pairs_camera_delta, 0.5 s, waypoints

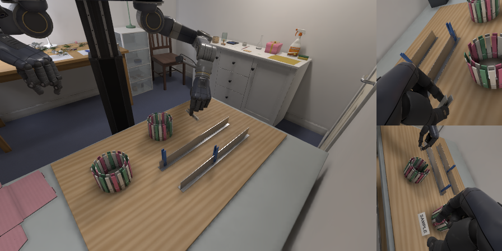R -377 -96 461, -4 79 62, 100 -1 7, 14, tips 15 26 124, 15 68 125, 7 44 74, -10 41 66, -21 39 59. L 13 -57 703, -24 79 56, -4 -59 81, 0, tips 14 -36 124, 16 -56 126, 7 -44 67, -10 -41 60, -21 -40 55. Base. Camera 473, 4 -79 -61

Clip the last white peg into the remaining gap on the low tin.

R: position x=+0 y=+0 z=+0 grip=+1 thumb thumb_x=+0 thumb_y=+1 thumb_z=+0 index index_x=-1 index_y=+0 index_z=+0 middle middle_x=+0 middle_y=+0 middle_z=+0 ring ring_x=+0 ring_y=+0 ring_z=-1 little little_x=+0 little_y=+0 little_z=+0 | L: position x=-17 y=-1 z=+0 rotation rx=+0.5 ry=-6.1 rz=+22.1 thumb thumb_x=+1 thumb_y=-5 thumb_z=-1 index index_x=+1 index_y=+6 index_z=-2 middle middle_x=+0 middle_y=+0 middle_z=+0 ring ring_x=+0 ring_y=+0 ring_z=+0 little little_x=+0 little_y=+0 little_z=+0 | base forward=+0 left=+0 turn_left=+0.0
